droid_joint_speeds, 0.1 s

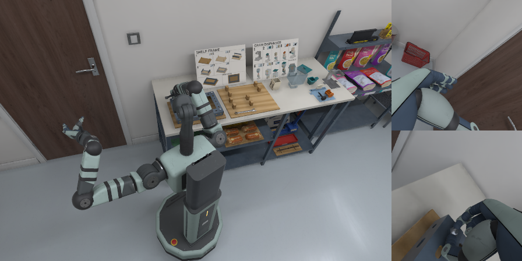R joints 141 -2 -8 97 1 -9 13, 599 -263 881, 0 1 -100, 96 -29 0, 4, tips 14 26 90, 16 47 91, 6 38 53, -8 35 48. L joints 159 82 79 125 85 21 61, 461 397 1182, 93 -38 -4, -34 -88 34, 81, tips 13 10 103, 18 -89 104, 3 -89 105, -11 -90 102. Torso joints 599. Base. Camera -500 394 2081, 50 -40 -77, -59 -81 4

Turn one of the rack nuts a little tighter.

[-0.04, -0.12, 0.09, -0.10, 0.32, -0.23, 0.50, 1.00, 0.000, 0.000, 0.000, 0.000, 0.000, 0.000, 0.000, 0.000, 0.000, 0.000, 0.009, -0.009, 0.00, 0.00, 0.00, 0.00, 0.00, 0.00, 0.01, 0.00, 0.000, 0.000, 0.000, 0.000, 0.000, 0.000, 0.000, 0.000, 0.000, 0.000, 0.000, 0.000, 0.000, 0.000, 0.000, 0.00]
